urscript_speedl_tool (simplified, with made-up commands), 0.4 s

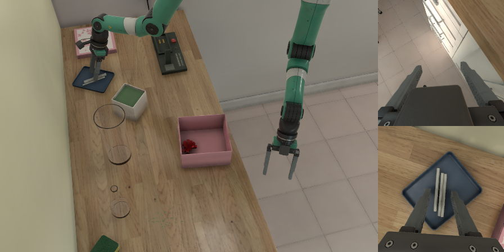R -409 1187 1173, -29 94 -21, -47 5 88, 41. L 322 1227 707, -10 88 -47, -98 0 21, 80. Base. Camera 2134, 0 80 60, 100 0 0

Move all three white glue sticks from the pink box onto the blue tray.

right: speedl(in_tool([-0.003, -0.055, -0.169, 0.02, 0.00, 0.00]), a=5)
right: rq_move(0)
left: speedl(in_tool([0.000, 0.000, 0.000, 0.00, 0.00, 0.00]), a=5)
left: rq_move(0)
set_base([0.000, 0.000, 0.000])
